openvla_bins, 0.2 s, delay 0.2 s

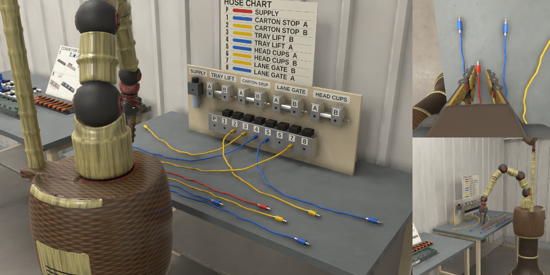R -315 7 1882, -10 87 47, 62 -32 72, 25. Base. Camera 805, -2 -92 -38

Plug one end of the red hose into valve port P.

128 128 128 128 128 128 48 128 128 128
